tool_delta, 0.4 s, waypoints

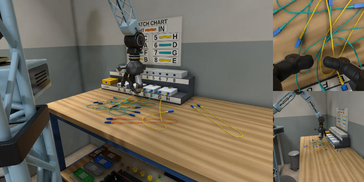R -21 268 914, -4 100 1, -40 -2 92, 17, tips 0 -21 158, 30 123 158, 0 19 160, -30 123 159. Base. Camera 347, -1 28 96, 100 4 0

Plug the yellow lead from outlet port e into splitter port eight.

R512457520503496523499t500500500i500501499m500500500r500502498 B500500500
